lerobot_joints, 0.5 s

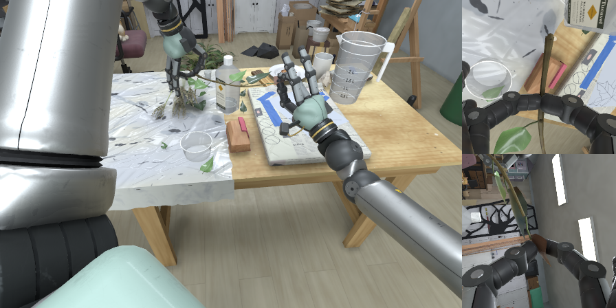R joints 68 -1 -89 63 27 18 67, 636 314 302, 26 89 37, -22 -32 92, 1, tips 0 -10 142, 23 88 140, 0 9 147, -23 88 140. L joints 138 23 134 71 48 44 -23, 597 590 246, 31 -9 -95, 91 -27 32, 0, tips 0 10 129, 23 -78 145, 0 -4 131, -23 -78 145. Torso joints 665. Camera 119 55 594, 56 46 -69, 63 -77 0
{"right_j1.pos": 67.7, "right_j2.pos": -1.1, "right_j3.pos": -89.1, "right_j4.pos": 63.4, "right_j5.pos": 26.8, "right_j6.pos": 17.7, "right_j7.pos": 67.4, "right_grip.pos": 1, "right_thumb_x.pos": 0.0, "right_thumb_y.pos": -9.9, "right_thumb_z.pos": 142.5, "right_index_x.pos": 23.0, "right_index_y.pos": 88.0, "right_index_z.pos": 140.0, "right_middle_x.pos": 0.0, "right_middle_y.pos": 9.1, "right_middle_z.pos": 146.9, "right_ring_x.pos": -23.0, "right_ring_y.pos": 87.9, "right_ring_z.pos": 140.0, "left_j1.pos": 138.2, "left_j2.pos": 23.1, "left_j3.pos": 134.2, "left_j4.pos": 70.8, "left_j5.pos": 48.3, "left_j6.pos": 43.8, "left_j7.pos": -23.0, "left_grip.pos": 0, "left_thumb_x.pos": 0.0, "left_thumb_y.pos": 9.6, "left_thumb_z.pos": 129.1, "left_index_x.pos": 23.0, "left_index_y.pos": -77.8, "left_index_z.pos": 145.1, "left_middle_x.pos": 0.0, "left_middle_y.pos": -4.0, "left_middle_z.pos": 130.6, "left_ring_x.pos": -23.0, "left_ring_y.pos": -77.5, "left_ring_z.pos": 145.1, "t1.pos": 664.5}

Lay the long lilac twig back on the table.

{"right_j1.pos": 63.2, "right_j2.pos": -6.9, "right_j3.pos": -84.6, "right_j4.pos": 57.0, "right_j5.pos": 33.5, "right_j6.pos": 24.9, "right_j7.pos": 72.2, "right_grip.pos": 0, "right_thumb_x.pos": 0.0, "right_thumb_y.pos": 11.1, "right_thumb_z.pos": 131.4, "right_index_x.pos": 23.0, "right_index_y.pos": 78.1, "right_index_z.pos": 145.1, "right_middle_x.pos": 0.0, "right_middle_y.pos": -28.7, "right_middle_z.pos": 120.3, "right_ring_x.pos": -23.0, "right_ring_y.pos": 78.1, "right_ring_z.pos": 145.1, "left_j1.pos": 138.4, "left_j2.pos": 28.3, "left_j3.pos": 137.1, "left_j4.pos": 67.2, "left_j5.pos": 50.8, "left_j6.pos": 46.8, "left_j7.pos": -22.3, "left_grip.pos": 0, "left_thumb_x.pos": 0.0, "left_thumb_y.pos": -6.4, "left_thumb_z.pos": 116.1, "left_index_x.pos": 23.0, "left_index_y.pos": -77.7, "left_index_z.pos": 145.2, "left_middle_x.pos": 0.0, "left_middle_y.pos": 18.8, "left_middle_z.pos": 112.0, "left_ring_x.pos": -23.0, "left_ring_y.pos": -77.5, "left_ring_z.pos": 145.0, "t1.pos": 665.6}
